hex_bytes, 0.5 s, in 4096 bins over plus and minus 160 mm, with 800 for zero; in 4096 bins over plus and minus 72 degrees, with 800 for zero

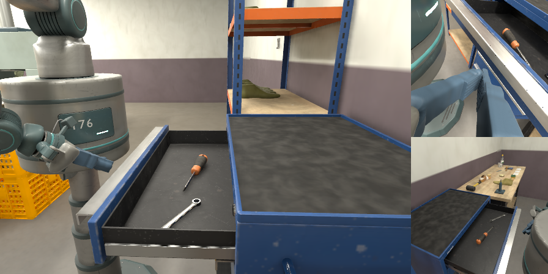R -276 282 630, 58 58 57, 70 0 -71, 0. Camera 1194, 0 31 95, 100 1 0

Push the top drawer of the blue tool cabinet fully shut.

7FC809816800800800FF8
